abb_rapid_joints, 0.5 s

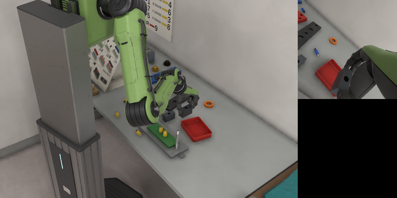R joints -36 33 127 -59 38, 294 -300 168, -2 -9 -100, 98 -21 0, 52, tips 15 13 125, 24 80 126, 6 80 125, -10 43 56. Torso joints 914. Base. Camera -726 -881 1085, 63 49 -60, 62 -78 2
MoveAbsJ [-36.2,32.6,127.1,-58.6,37.7], vmax, fine, tool0;
g_MoveTo 52.2;
Set_thumb [15.0,12.7,124.6];
Set_index [23.6,79.8,125.7];
Set_middle [5.8,79.8,125.3];
Set_ring [-10.0,43.1,56.1];
Set_torso [914.0];
Set_base [0.0,0.0,0.0];

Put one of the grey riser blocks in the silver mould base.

MoveAbsJ [-35.2,31.9,126.9,-59.3,36.7], vmax, fine, tool0;
g_MoveTo 37.1;
Set_thumb [16.4,41.6,118.6];
Set_index [22.5,65.9,123.7];
Set_middle [5.5,65.9,121.4];
Set_ring [-10.0,42.6,55.7];
Set_base [-61.8,4.3,-8.5];
